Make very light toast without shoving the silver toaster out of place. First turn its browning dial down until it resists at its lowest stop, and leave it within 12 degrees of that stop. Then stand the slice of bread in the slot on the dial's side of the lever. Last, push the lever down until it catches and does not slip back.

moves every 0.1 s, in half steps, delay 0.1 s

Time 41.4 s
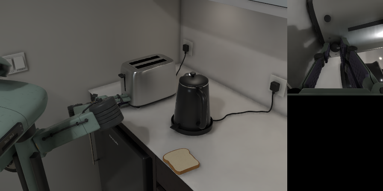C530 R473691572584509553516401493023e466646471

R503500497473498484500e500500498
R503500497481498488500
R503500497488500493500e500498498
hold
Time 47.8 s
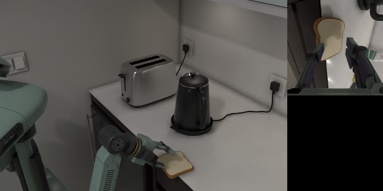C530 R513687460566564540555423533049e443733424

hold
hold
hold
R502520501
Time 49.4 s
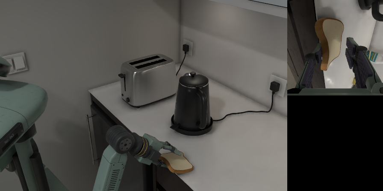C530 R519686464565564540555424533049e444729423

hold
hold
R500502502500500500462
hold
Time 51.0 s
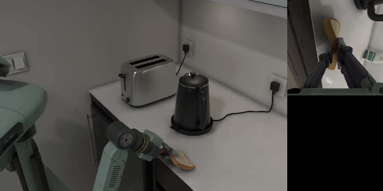C530 R520683464565565540555424533008e446727421

R509446512e523448484
R512436522e521428470
R515436527e516422465
R515448527e515436480
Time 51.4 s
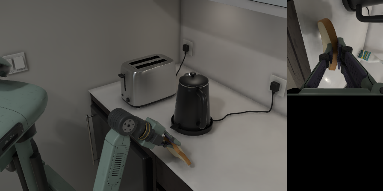C530 R523670469565565539556424533008e450712416

R512466522e510456489
R505484511e502478493
Re499492496
R500500500
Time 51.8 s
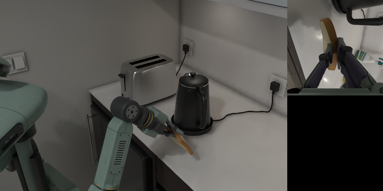C530 R524667471565565539556424533008e452706415

hold
hold
hold
hold
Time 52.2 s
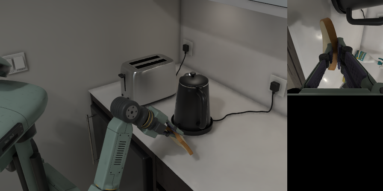C530 R524667471565565540555424533008e451706415

hold
hold
R500488500505504503500
R500472502510510506500
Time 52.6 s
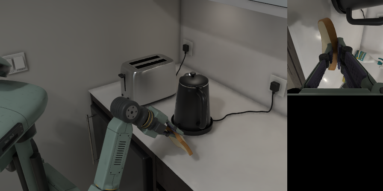C530 R524666471565564540556424531007e452705415

R499452504518518512500e512454497
R496434509527526516500e510430489
R492418517532534521500e510410489
R488412528537540526500e506398492
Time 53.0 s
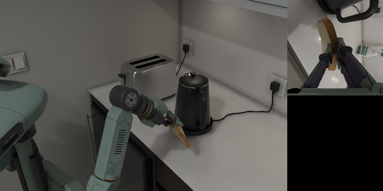C530 R523653473565565539569428506007e454691414

R481416548537540526500
R475422562535538524500e496388501
R467436581531534523500e483380496
R461442588526532522500e479380507
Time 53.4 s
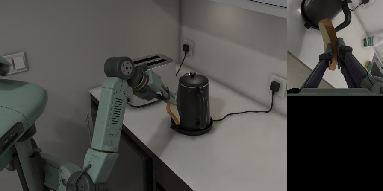C530 R518637486563568538577445469007e454667414

R456450602524528521500e493398531
R456464604521524519500
R456470610519522518500
R458476610516520514500
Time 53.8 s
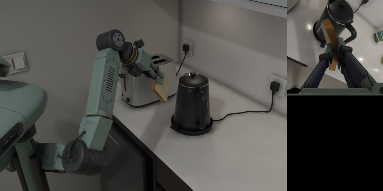C530 R508628509560571536576463447007e455649425

R458478610514518513500e525456589
R458482612512518514500e536478610
R463484613510516514500e541494628
R462486617510516514500e530492635
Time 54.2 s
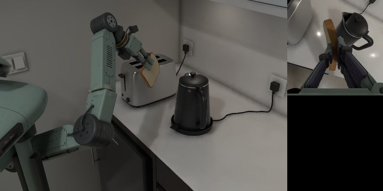C530 R499624533557575535571476434007e462643448

R465490614509516512500e515490630
R469492613507516513500e499482620
R475494620506516515500e484472616
R483496618506516515500
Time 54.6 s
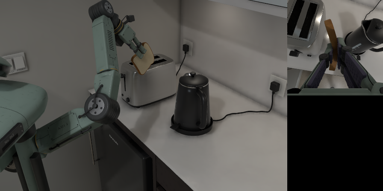C530 R492622561552580531563489424007e462638475

R498498614506516515500
R516500612504514516500
R528504594502512516500
R535506574502510514500
